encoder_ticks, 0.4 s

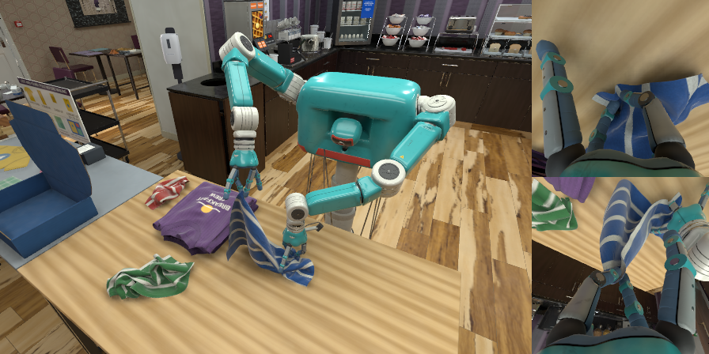R joints 123 45 -128 91 -58 36 146, 569 -161 1094, 36 17 -92, 7 98 21, 0, tips 0 -7 125, 75 0 122, 0 5 127, -75 0 122. L joints 68 -1 -70 45 -114 77 146, 483 -29 814, 0 -1 -100, 1 100 -1, 6, tips 0 9 123, 92 0 112, 0 -11 124, -96 0 108. Torso joints 507. Base. Camera 1112 249 1590, -71 -44 -55, -51 86 -2
3450,2565,588,3087,1389,2463,3715,0,0,-7,125,75,0,122,0,5,127,-75,0,122,2819,2042,1247,2556,747,2924,3713,6,0,9,123,92,0,112,0,-11,124,-96,0,108,507,0,0,2048

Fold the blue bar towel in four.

3449,2565,588,3086,1389,2464,3714,0,0,21,104,76,0,122,0,-39,91,-76,0,122,2817,2041,1246,2551,747,2923,3710,0,0,1,123,96,0,108,0,-11,124,-96,0,108,507,0,0,2048
